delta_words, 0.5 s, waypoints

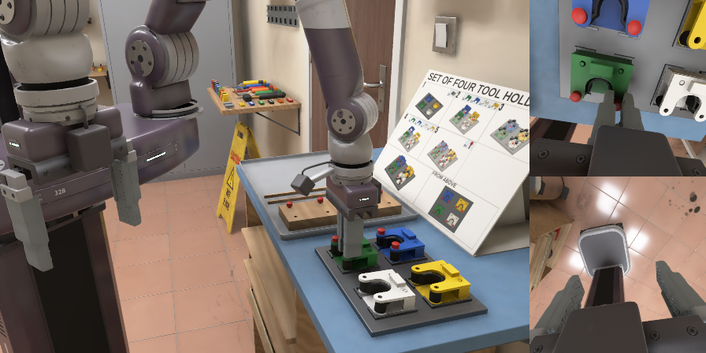R -191 215 409, 0 100 0, -59 0 -81, 94. L 126 390 656, 1 100 0, 24 -1 -97, 11. Base. Camera 444, -2 37 93, 100 4 0

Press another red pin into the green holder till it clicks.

R right 1 tipaway 0 L down 6 tipaway 0 open 13
